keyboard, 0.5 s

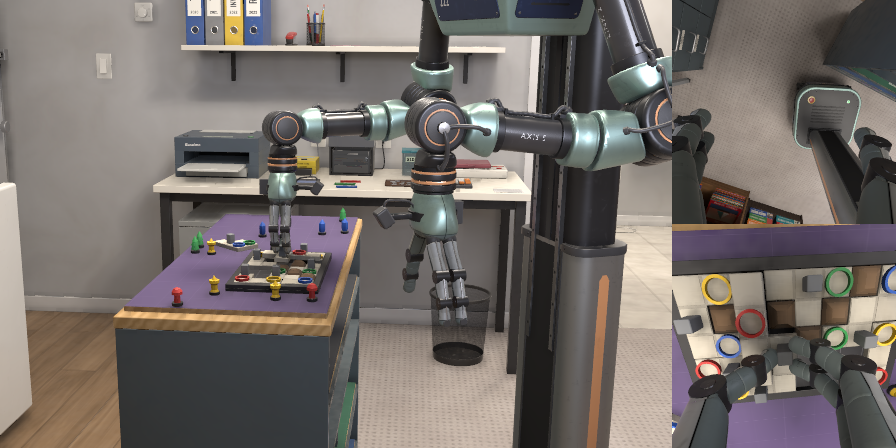R -105 397 1637, 0 100 -7, -9 -7 -99, 8, tips 0 -13 145, 12 12 147, -12 12 146. L 130 336 1087, 0 100 0, -30 0 96, 126, tips 0 75 145, 12 -74 147, -12 -74 147. Base. Camera 464, 0 21 98, 100 -1 0

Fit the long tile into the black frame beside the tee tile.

R> d1 f4 s1 i1 l1 x8
